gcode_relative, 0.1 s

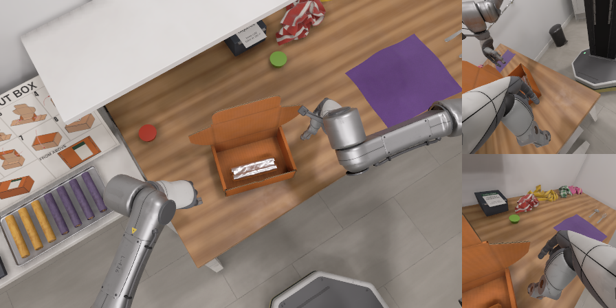R 627 -183 129, 16 33 -93, 48 -85 -22, 37, tips 13 14 134, 17 88 135, 7 47 80, -11 44 71. L 619 225 135, 13 14 -98, 26 95 17, 41, tips 12 -12 134, 16 -90 135, 7 -47 80, -11 -43 71. Base. Camera 362 193 1136, 29 -14 -95, -53 -85 -3

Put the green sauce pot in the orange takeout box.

T1 G91 G1 X1.2 Y-2.4 Z-0.3 A-0.3 B0.0 C0.9 S37.5
T2 G91 G1 X0.0 Y0.0 Z0.0 A0.0 B0.0 C0.0 S40.6
